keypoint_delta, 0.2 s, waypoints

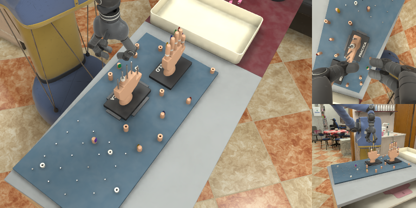R -94 861 708, 1 100 -1, -96 1 27, 22, tips 0 -23 159, 15 21 160, -15 21 160. Camera 1101, 5 85 52, 100 -6 0

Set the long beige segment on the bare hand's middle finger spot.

R487534526503500504492500498t500500500i500500500m500500500
